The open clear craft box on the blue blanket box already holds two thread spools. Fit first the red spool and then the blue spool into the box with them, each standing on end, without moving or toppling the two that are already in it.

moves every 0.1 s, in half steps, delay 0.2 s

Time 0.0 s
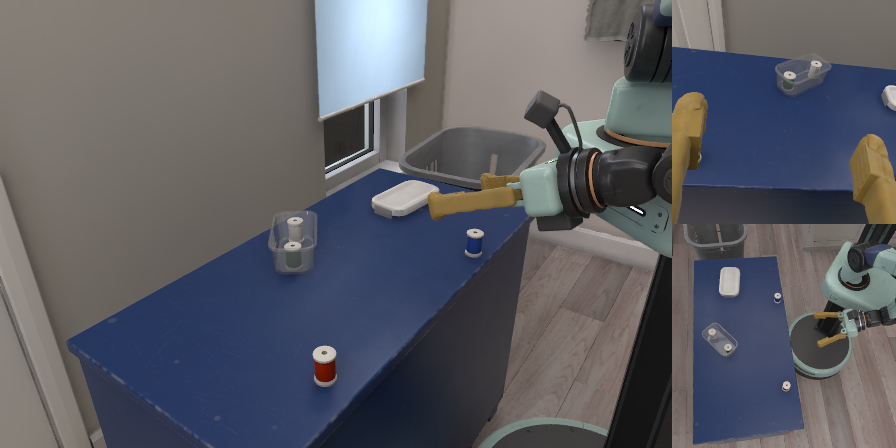C528 R531569392430537562569511571100e573497358

hold
R500504500
R500514500e500514500
R500528500e501528502
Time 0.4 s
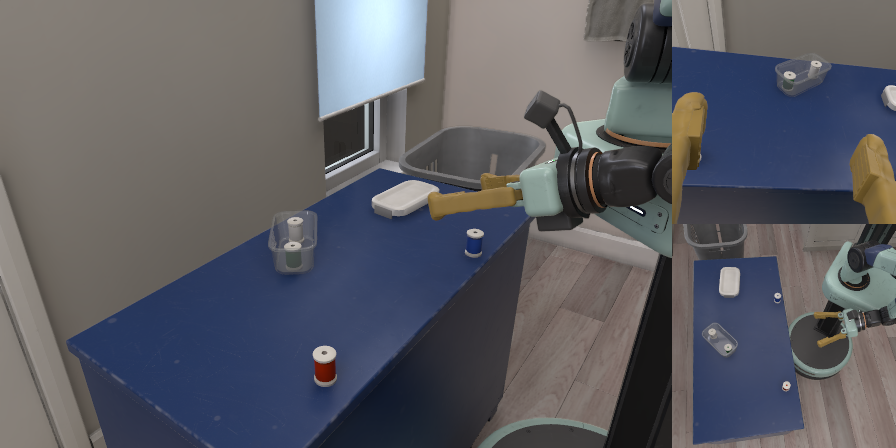C528 R531569392430537562569511571100e573497358

R500540500e501540502
R500550500e498550497
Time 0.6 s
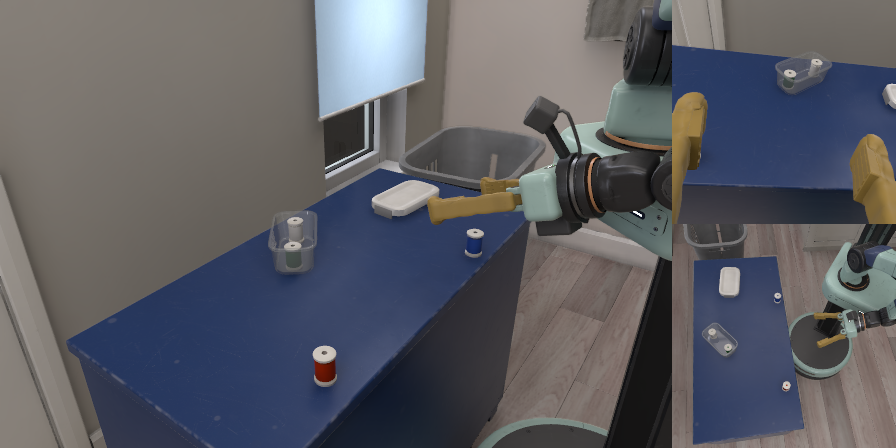C528 R532573392430537562569511571100e573500358

R500556500e497556492
R500550500e498550497
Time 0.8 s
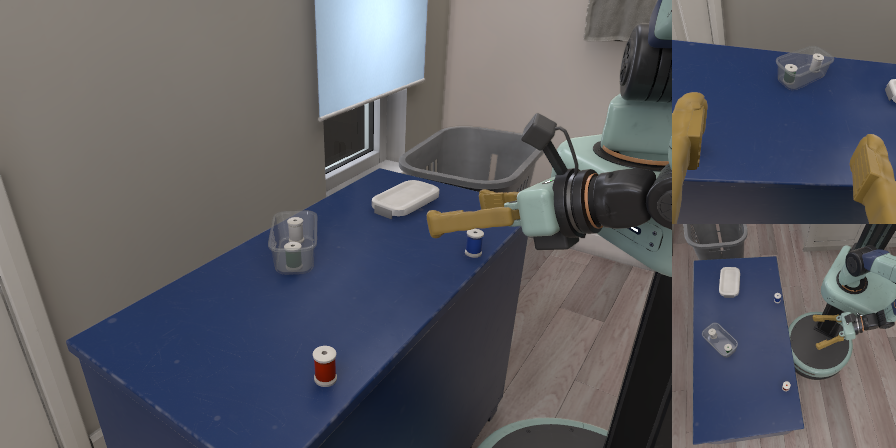C528 R532578392430537562569511571100e573505357

R500544500e500542500
R500540500e499540503
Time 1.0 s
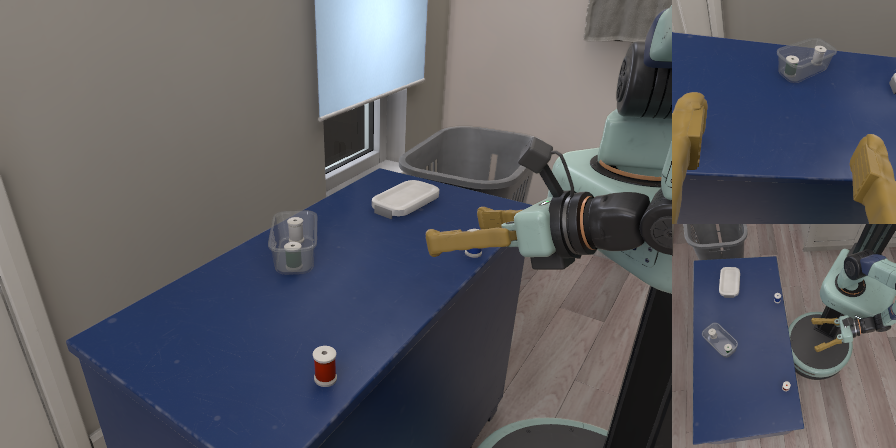C528 R532584392430536562569511571100e573511357

R498542501e499540503
R498544501e498544501
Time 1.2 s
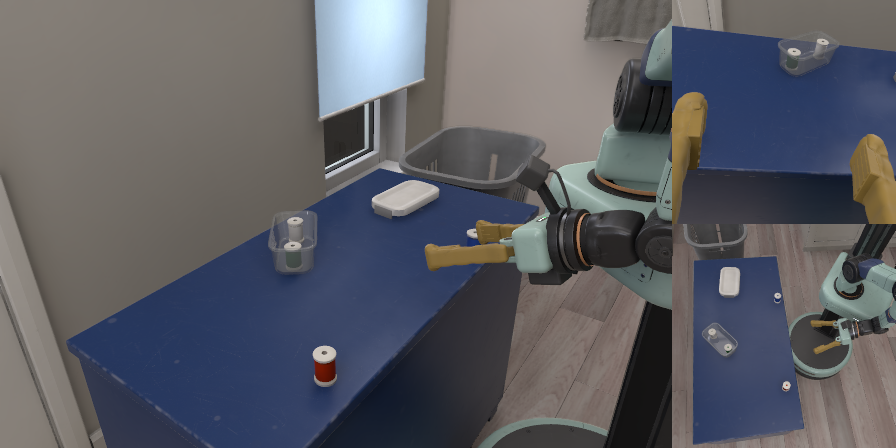C528 R532588392430537562569511571100e573515357

R500542500e500542500
R500540500e500540500
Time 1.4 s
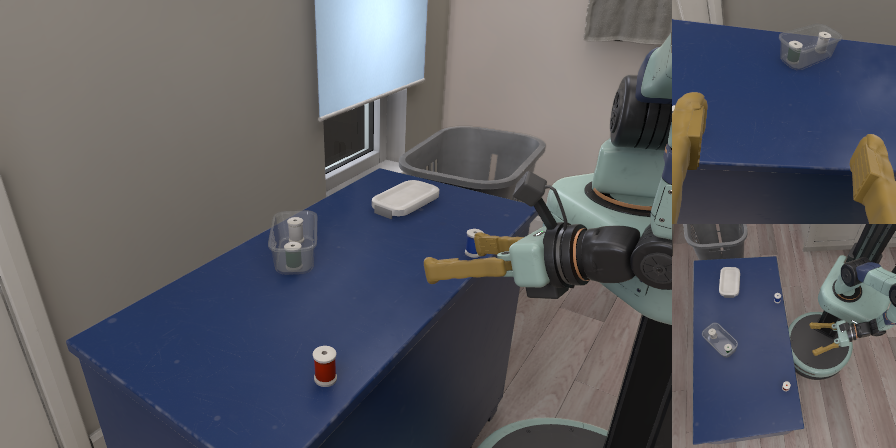C528 R531591392430537562569511571100e573518357

R500538500e501538502
R500542500e500540500
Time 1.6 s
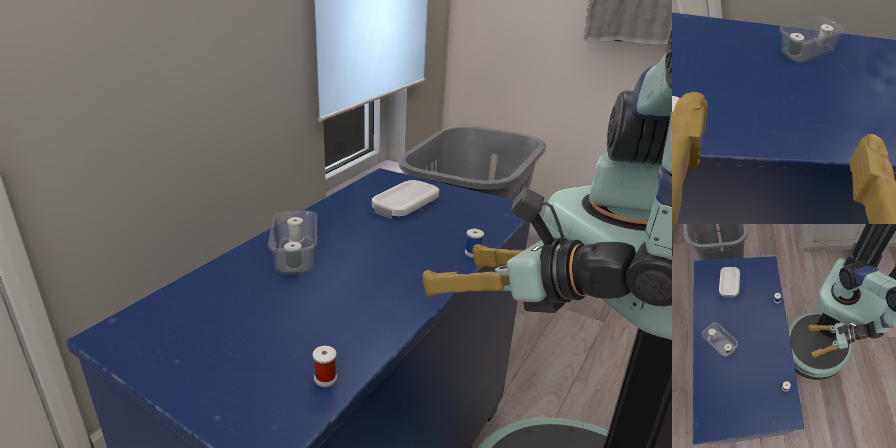C528 R531596392430537562569511571100e573522357

R500538500e501538502
R500528500e503528508
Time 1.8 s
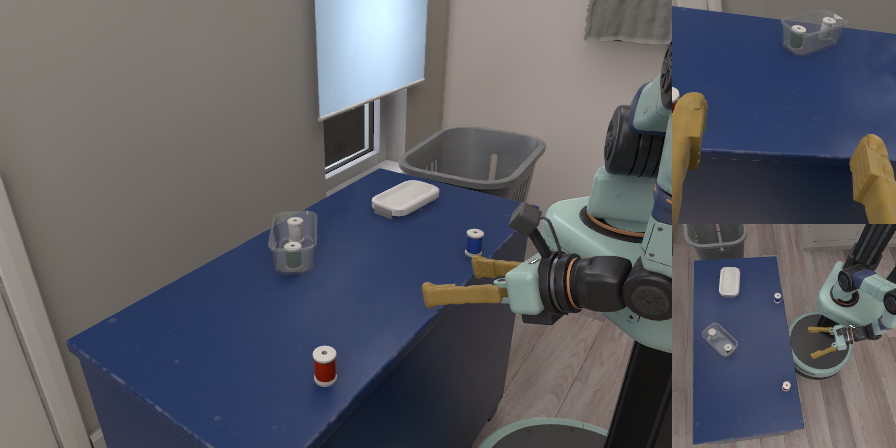C528 R531601392430537562569511571100e573529357

Re503514508
R501504502
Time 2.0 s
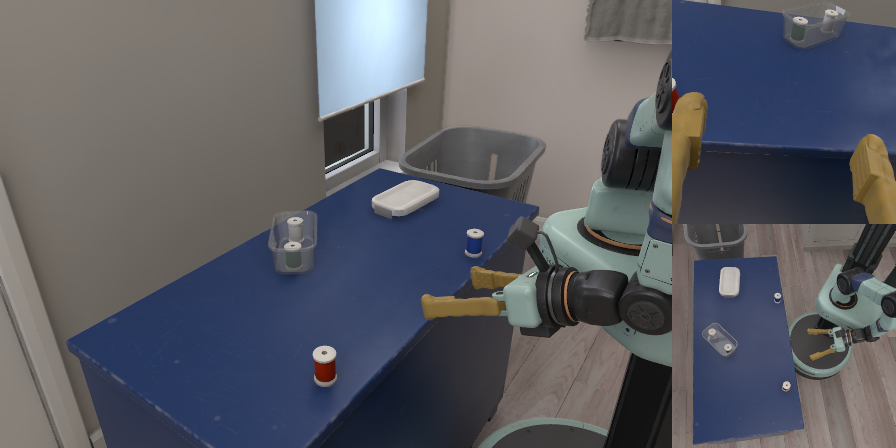C528 R531604392430537562569511571100e573532357

hold
hold
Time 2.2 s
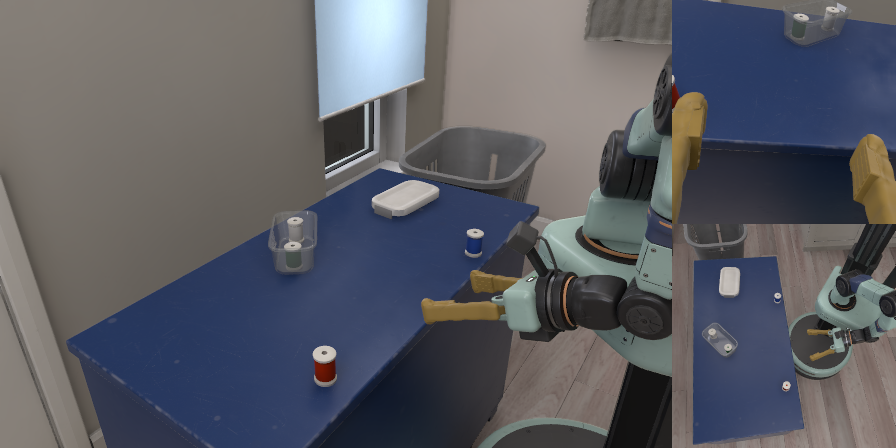C528 R531605392430537562569511571100e573532358

hold
R497500499496502498460
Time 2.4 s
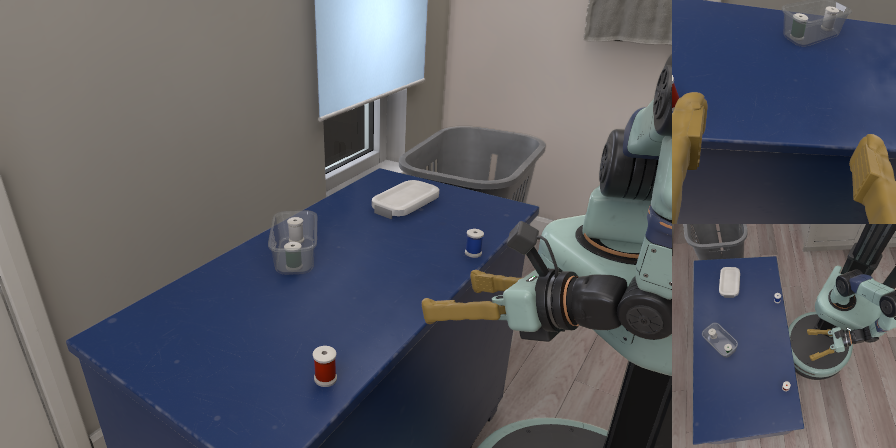C528 R532605392430537562569511571100e573532358

R496500501491506494500
R493502500484510487500
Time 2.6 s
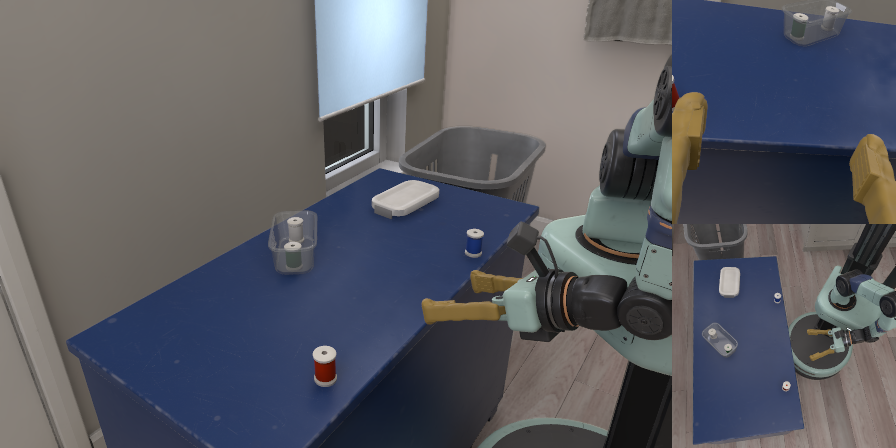C528 R531605392431537562569511571100e573532358

R490504500480512482500
R487504499475510478500
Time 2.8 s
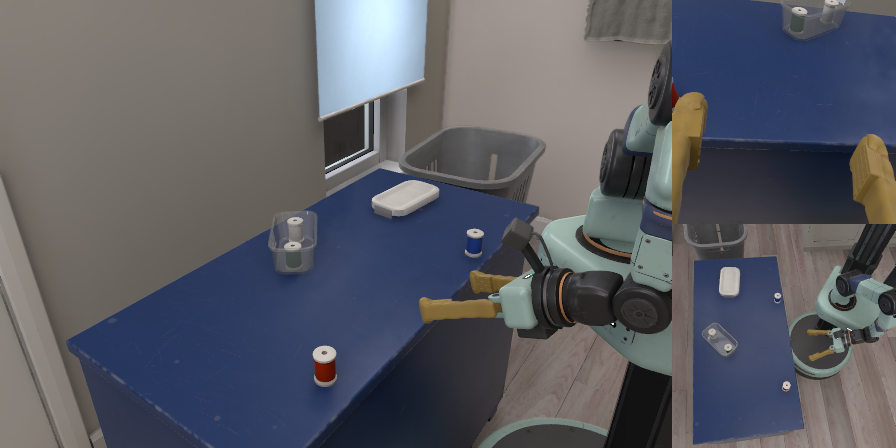C528 R531605392435544562573512568094e572529362

R484502499474508477500
R482502498473504475500
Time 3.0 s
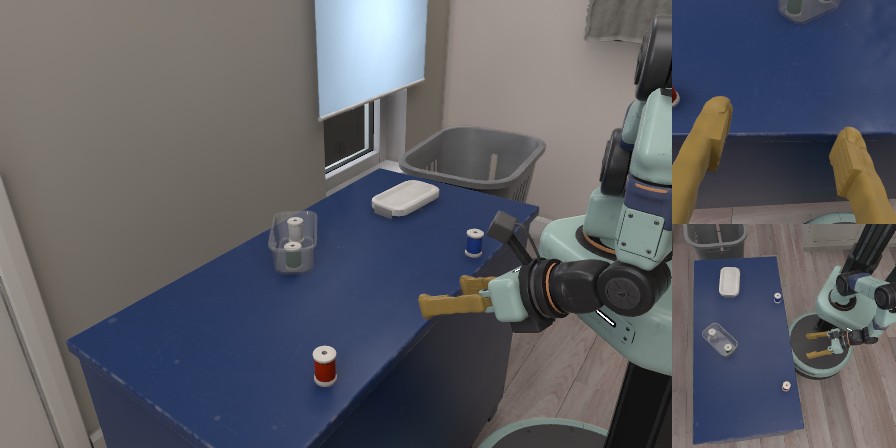C528 R530605392440551561576512564060e571527364

R479502498472498473500
R476502497473490475500
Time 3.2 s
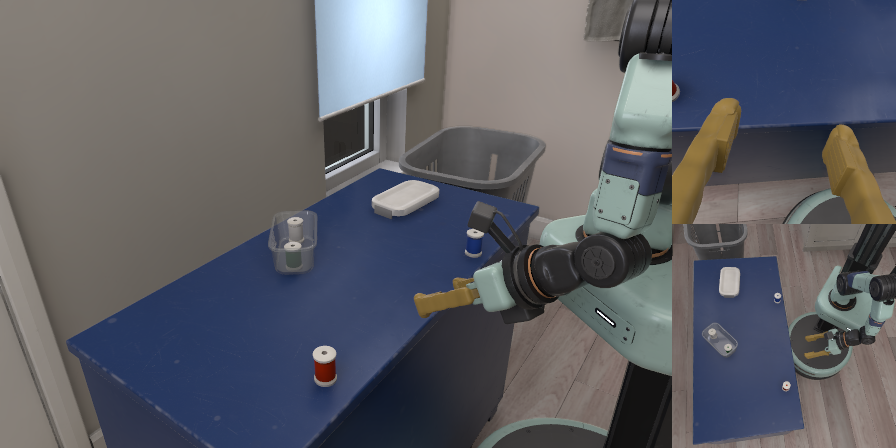C528 R527606392448565556579511561060e569520374

R475500495474484477500
R474500494476478480500
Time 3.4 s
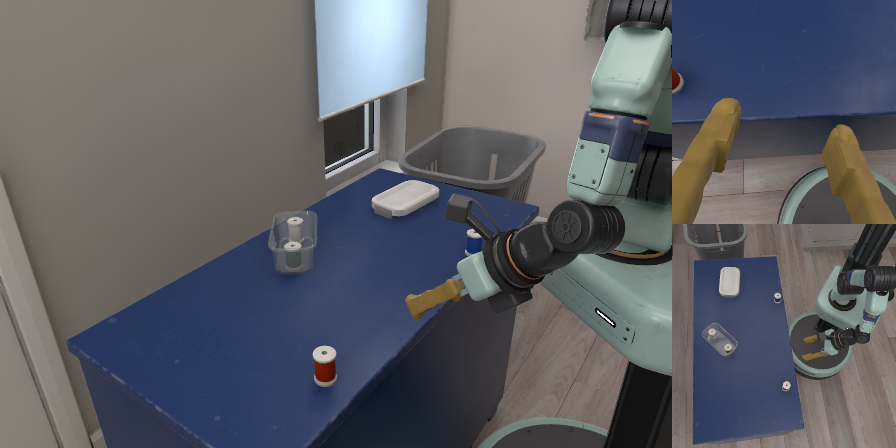C528 R525606391453575547578510562060e569517381

R471498493477474484500
R471498493480468489500
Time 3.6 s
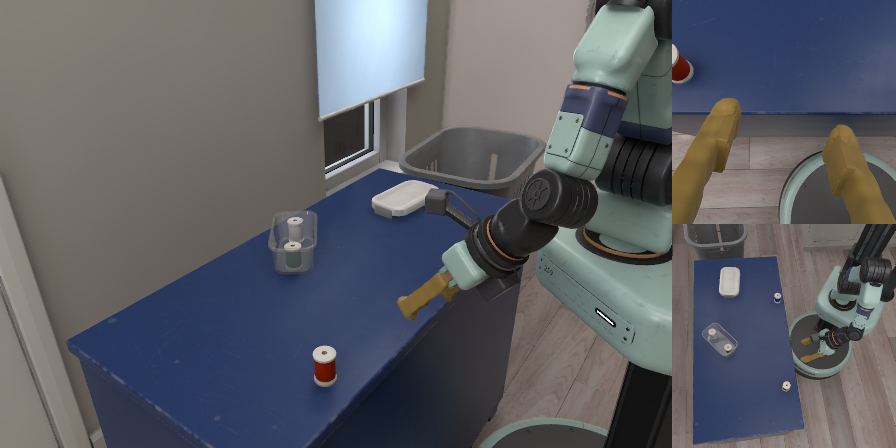C528 R522606391457582536574510566060e570515386

R472496495484464491500
R472496495487462495500
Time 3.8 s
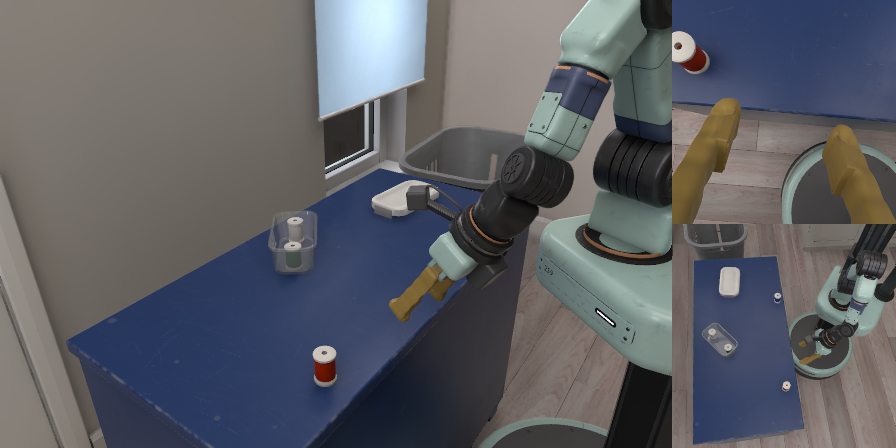C528 R520606390457586528569511571060e570514388

R471496496487462499500
R472496495490462502500
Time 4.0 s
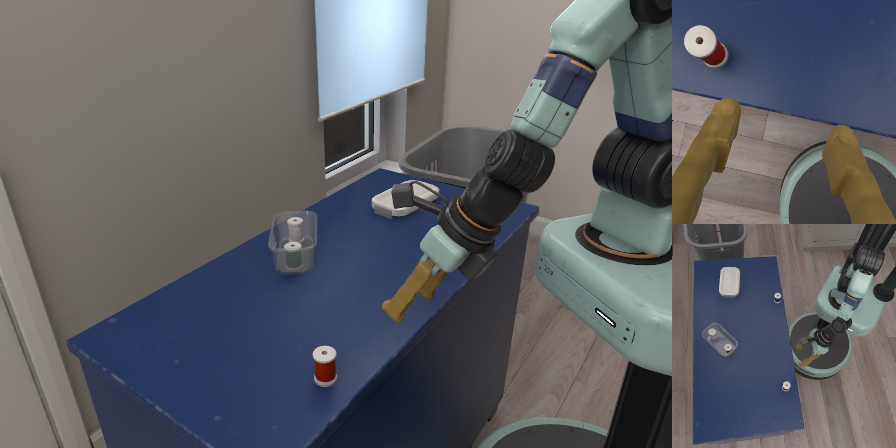C528 R516605390456589515557514581060e571513393

R472496495492462506500
R472496495494462509500
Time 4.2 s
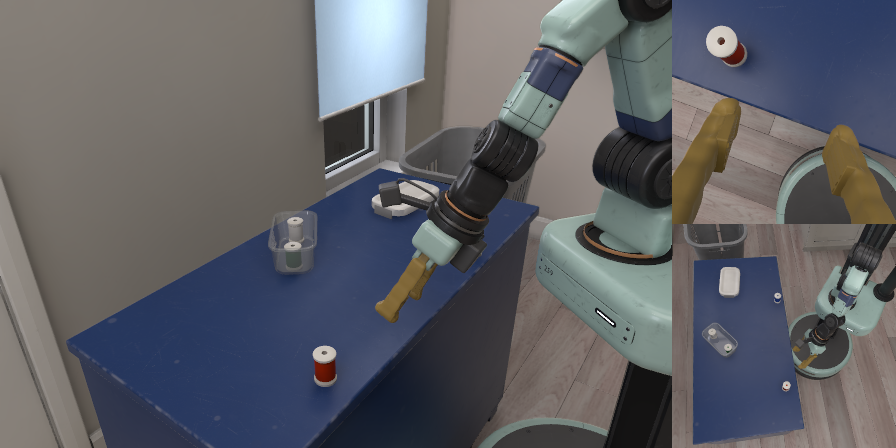C528 R513605389455589505545518588060e570513395

R473496497497462509500
R476496497496464512500
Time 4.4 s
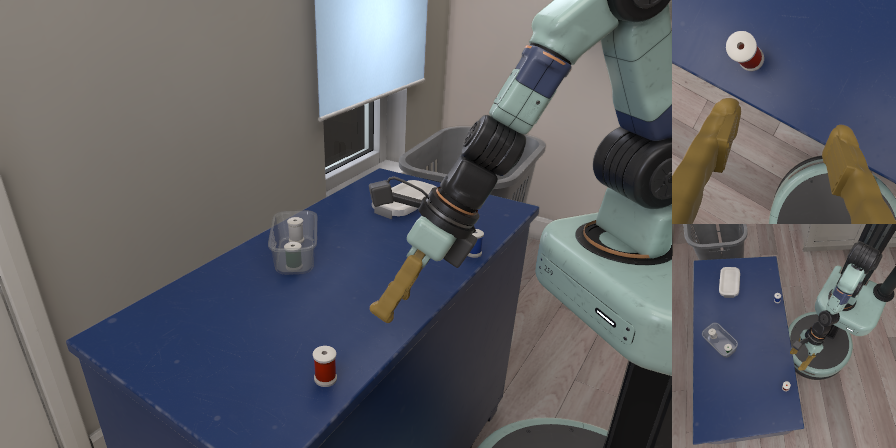C528 R510605388452588496532521592060e569513396

R475494495496464515500e489506515
R473494497498464518500
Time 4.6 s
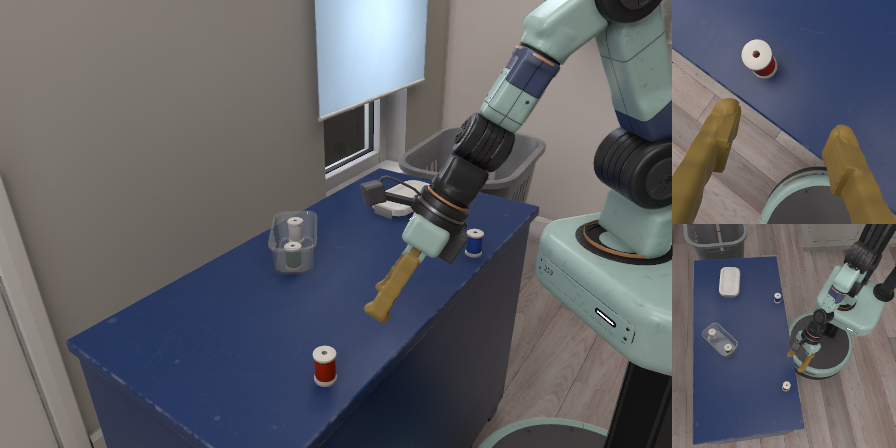C528 R507604388450586488518524596060e569514398

R470492499501466519500
R474496498502466520500
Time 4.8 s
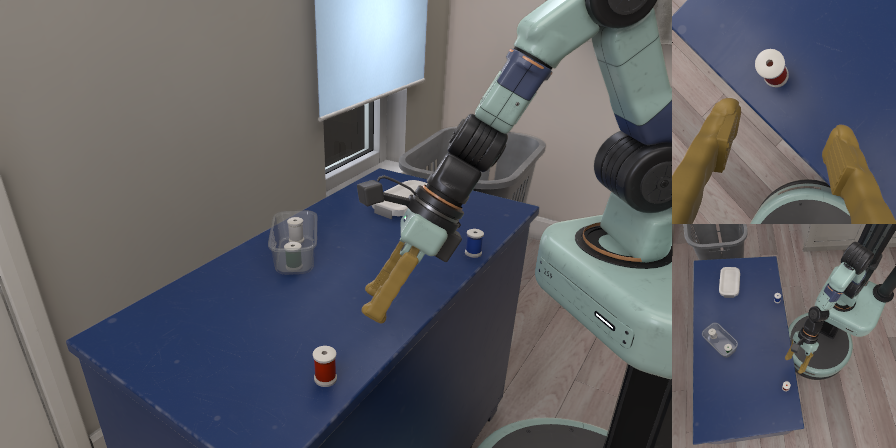C528 R505604388446582481504525597060e566514400

R476496497503468522500
R476496497503468525500
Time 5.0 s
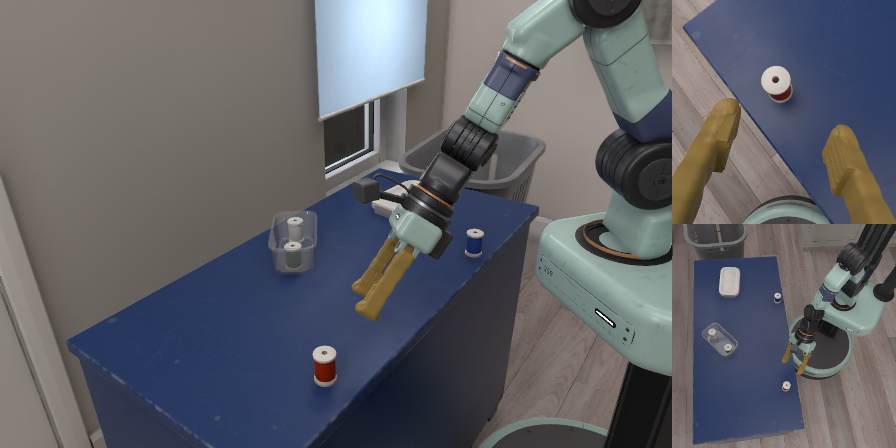C528 R502604387444578474490525596060e564515401

R476496497503470525500
R479494498504474524500
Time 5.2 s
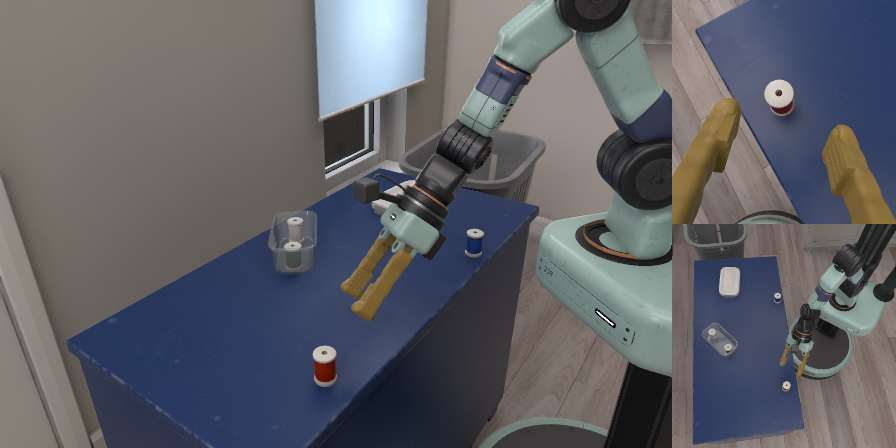C528 R500603387441575470480523595060e563516402

R482494498503478522500
R487498499503482518500
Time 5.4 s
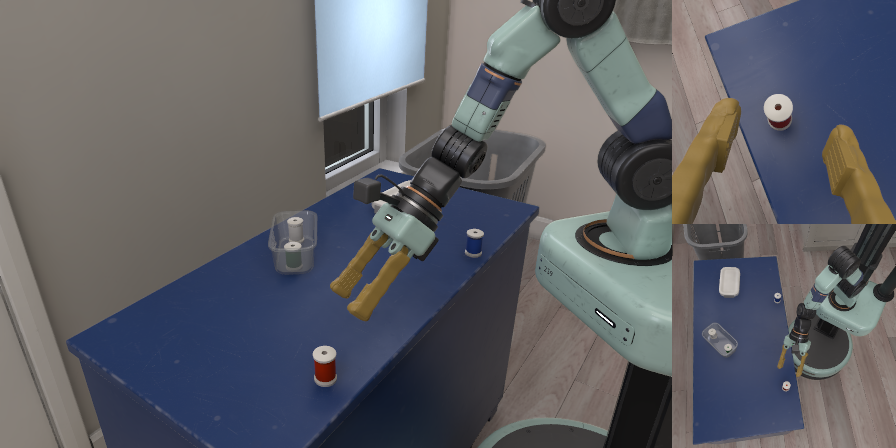C528 R497603387437569463466518592060e560518404

R492498498502488510500
R494498499502496506500
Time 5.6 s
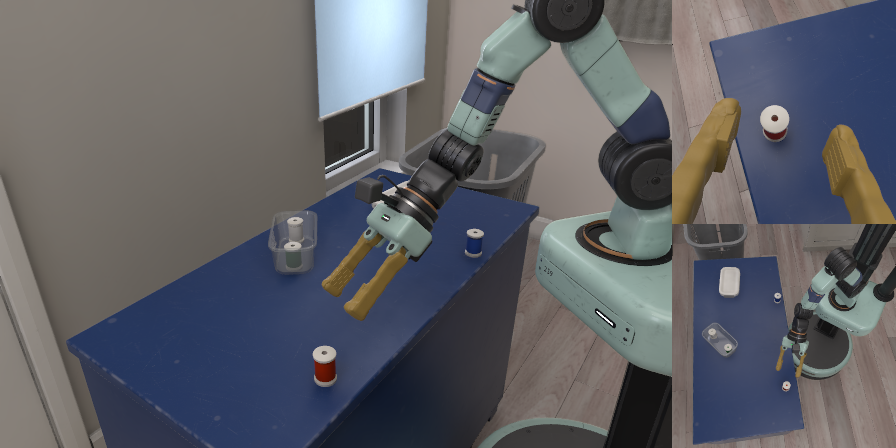C528 R496602387435565459459515590060e558519406

hold
R500502500500500500500
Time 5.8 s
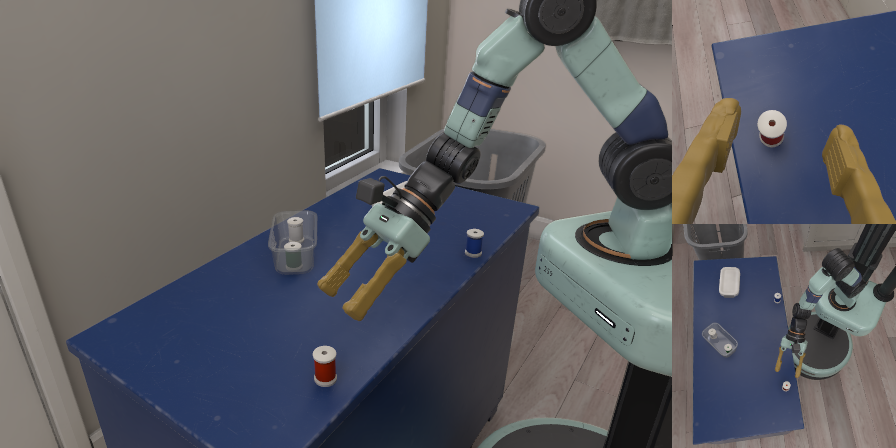C528 R495602387435563459456513589060e557520406

hold
hold
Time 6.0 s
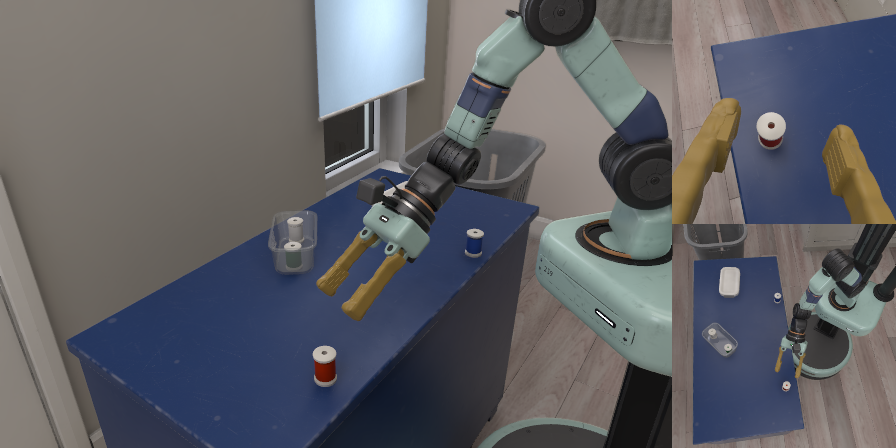C528 R495602386435563459456513589060e557520406

R495514493
R490528485500498500500
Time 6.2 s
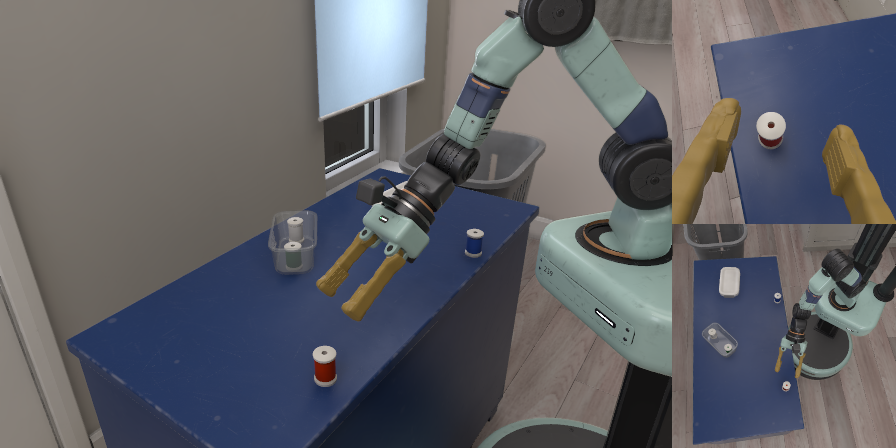C528 R495602387435563459456513589060e557520406

R482540481500496500500
R478546479500496500500
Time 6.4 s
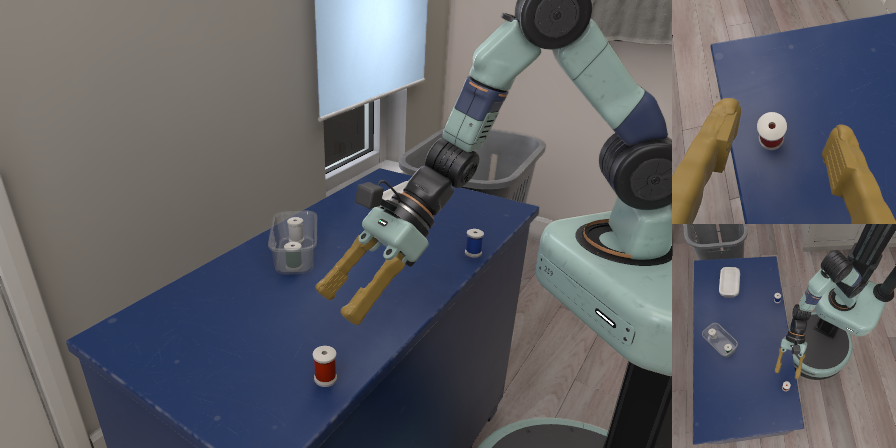C528 R494605385435563458456513589060e554522406

R482542481
R487534485502498499500
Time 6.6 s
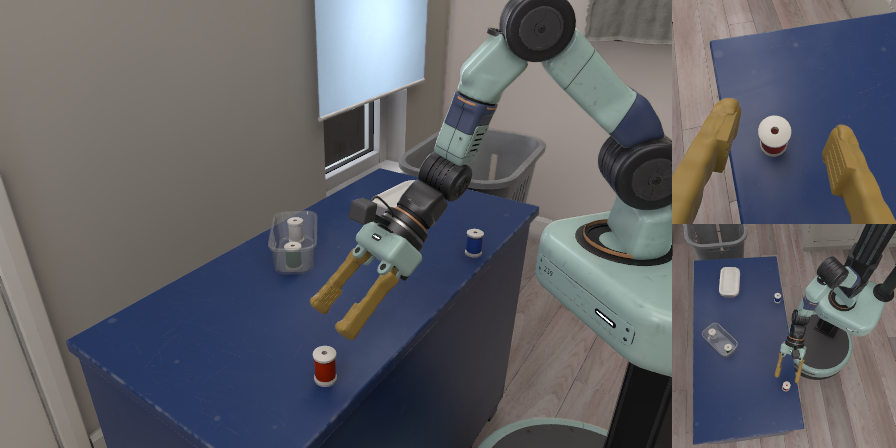C528 R491610383436563457454513588060e550526405

R489526491
R490520492
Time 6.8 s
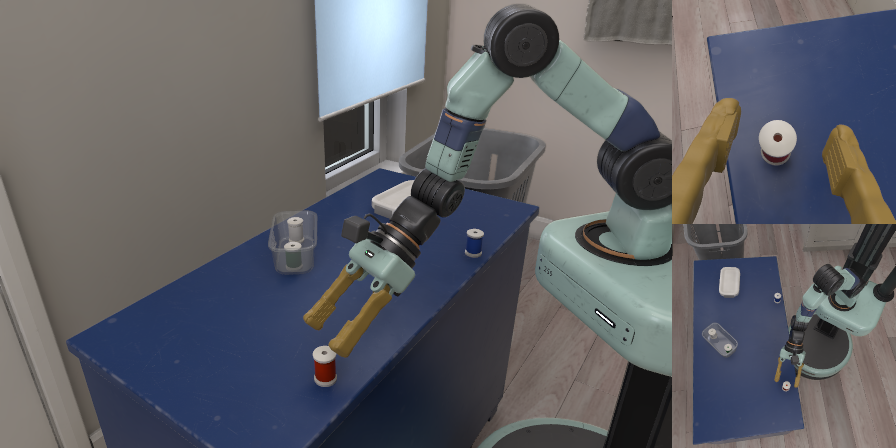C528 R490614381436564457454513588060e547529404

R493516493
R494512495
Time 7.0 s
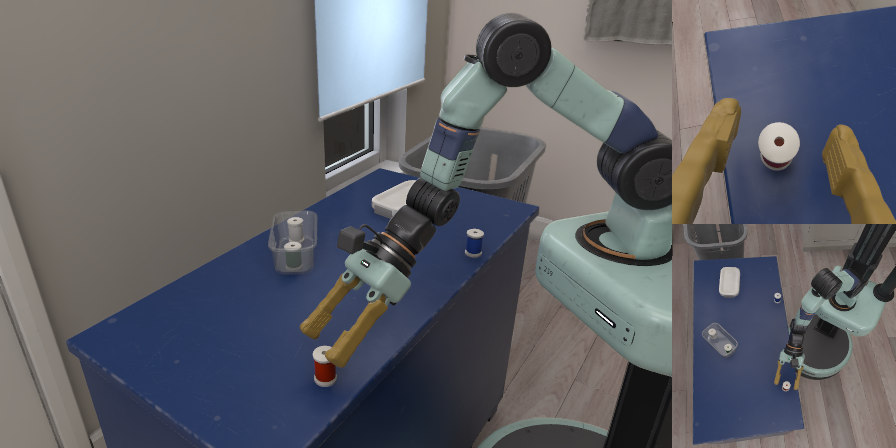C528 R489616380436564457454513588060e545531404

hold
R500502500
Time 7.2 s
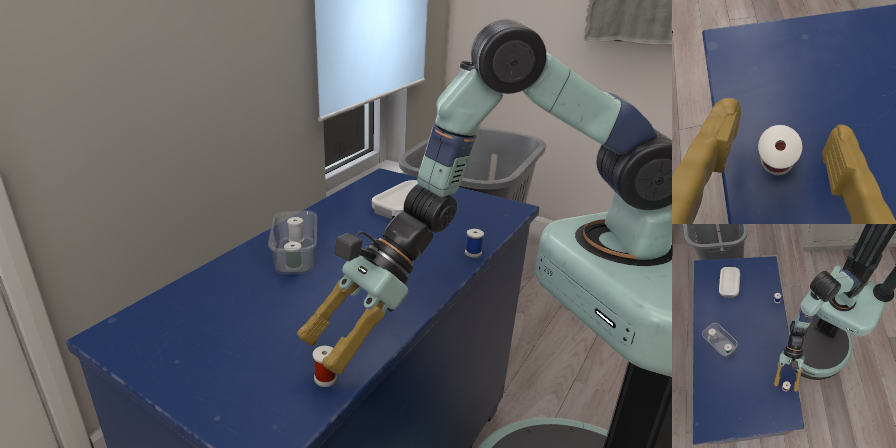C528 R488617380436564457454513588060e544532404

hold
hold
